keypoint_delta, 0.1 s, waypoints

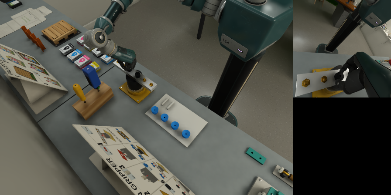R -120 616 603, 0 100 0, 99 0 17, 9, tips 15 29 124, 15 63 125, 7 44 63, -10 42 56, -22 41 51. Base. Camera 765, -5 82 57, 100 6 0

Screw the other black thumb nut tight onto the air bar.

R499499501512499514489499483t501514496i502486496m500500500r500500500l500500500 B500500500
